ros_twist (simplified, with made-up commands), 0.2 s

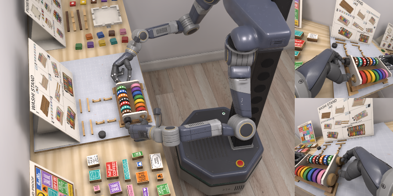R 536 -11 48, -3 82 -57, 100 4 1, 29, tips 15 24 124, 22 67 124, 7 69 125, -10 40 66, -21 39 60. L 510 247 53, 5 -84 -54, -99 -11 8, 26, tips 15 -19 124, 14 -76 125, 7 -43 74, -10 -40 66, -21 -39 60. Base. Camera 578 1304 1476, -8 -64 -77, -99 14 -2

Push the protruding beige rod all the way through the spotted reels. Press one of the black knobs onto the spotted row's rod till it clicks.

right_twist: {linear: {x: 0.008, y: -0.047, z: 0.001}, angular: {x: 0.00, y: 0.00, z: 0.00}}
right_gripper: {position: 0.033}
right_thumb: {thumb_x: 0.000, thumb_y: 0.000, thumb_z: 0.000}
right_index: {index_x: 0.008, index_y: 0.011, index_z: 0.002}
right_middle: {middle_x: 0.000, middle_y: 0.000, middle_z: 0.000}
right_ring: {ring_x: 0.000, ring_y: 0.000, ring_z: 0.000}
right_little: {little_x: 0.000, little_y: 0.000, little_z: 0.000}
left_twist: {linear: {x: 0.005, y: 0.057, z: -0.001}, angular: {x: 0.00, y: 0.00, z: 0.00}}
left_gripper: {position: 0.025}
left_thumb: {thumb_x: 0.000, thumb_y: 0.000, thumb_z: 0.000}
left_index: {index_x: 0.000, index_y: 0.000, index_z: 0.000}
left_middle: {middle_x: 0.000, middle_y: 0.000, middle_z: 0.000}
left_ring: {ring_x: 0.000, ring_y: 0.000, ring_z: 0.000}
left_little: {little_x: 0.000, little_y: 0.000, little_z: 0.000}
cmd_vel: {linear: {x: 0.000, y: 0.000}, angular: {z: 0.00}}
